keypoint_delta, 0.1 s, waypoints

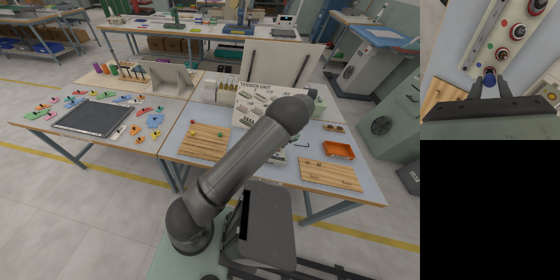R 400 641 511, 0 100 0, -40 0 91, 33. Base. Camera 735, 0 77 64, 100 0 0

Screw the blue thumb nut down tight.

R500500500501501501498501499 B499500500
